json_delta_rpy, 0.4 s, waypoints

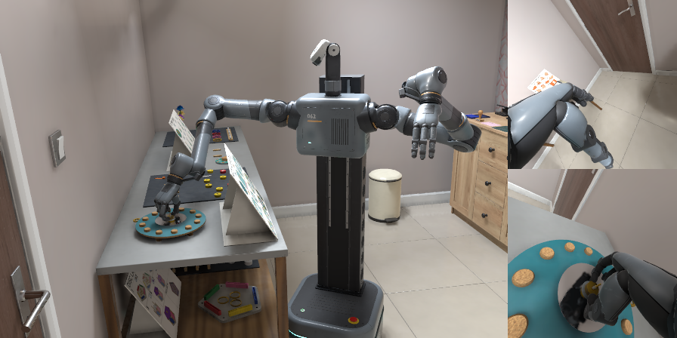R 541 -518 35, 0 -2 -100, 97 -22 0, 10, tips 16 28 107, 26 64 108, 6 45 64, -13 42 57. L 475 376 349, 0 0 -100, -100 0 0, 96, tips 17 13 122, 29 -106 123, 6 -107 125, -18 -107 121. Base. Camera 1896 460 736, -87 -39 -30, -39 92 -5

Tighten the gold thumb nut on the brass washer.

{"right": {"position": {"x": -2.0, "y": 0.0, "z": -4.1}, "rotation": {"roll": 0.4, "pitch": -0.5, "yaw": -38.1}, "grip": 0.00, "thumb": {"thumb_x": 4.0, "thumb_y": 17.7, "thumb_z": -7.4}, "index": {"index_x": -1.0, "index_y": -16.7, "index_z": -8.7}, "middle": {"middle_x": 0.0, "middle_y": 0.2, "middle_z": -0.4}, "ring": {"ring_x": 0.2, "ring_y": -0.6, "ring_z": 0.5}}, "left": {"position": {"x": 1.6, "y": -1.3, "z": -0.1}, "rotation": {"roll": 0.1, "pitch": 0.1, "yaw": 0.0}}, "base": {"forward": -0.1, "left": 0.0, "turn_left": 0.0}}
